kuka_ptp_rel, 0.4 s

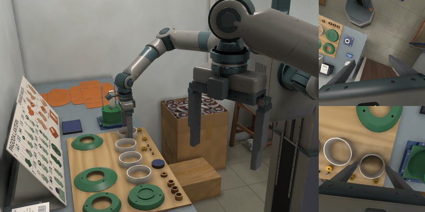R joints 86 68 -113 102 -98 64 33, 523 -476 39, 0 0 -100, 5 -100 0, 110. L joints 127 72 -100 106 -72 110 -111, 478 477 438, 0 0 -100, -54 84 0, 128. Torso joints 764. Base. Camera 748 1001 770, -24 -90 -38, -96 27 -2

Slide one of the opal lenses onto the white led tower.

R: PTP_REL {A1 -0.02, A2 0.05, A3 0.04, A4 0.05, A5 -0.02, A6 0.06, A7 0.02}
R: GRIP(84.2)
